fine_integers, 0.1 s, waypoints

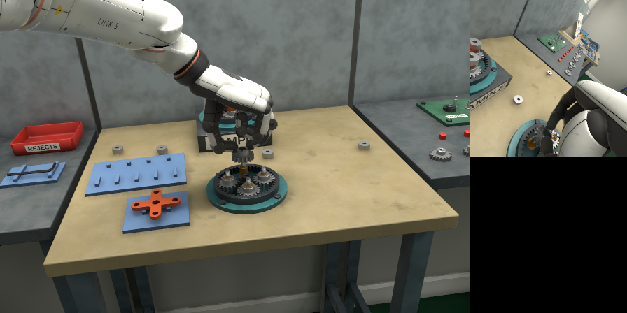R 639 -302 921, 2 -3 -100, 22 -97 4, 6, tips 25 46 155, 25 84 157, 9 64 89, -14 60 80, -31 59 73. Base. Camera -70 -291 1289, 88 1 -47, -2 -100 -6
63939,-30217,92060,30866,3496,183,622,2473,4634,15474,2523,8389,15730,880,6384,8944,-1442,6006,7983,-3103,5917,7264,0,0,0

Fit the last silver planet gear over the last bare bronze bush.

64005,-30356,92064,30551,5231,146,0,2563,5612,15054,2684,7469,15288,882,6394,8947,-1475,6050,7938,-3030,5878,7353,-1,0,0
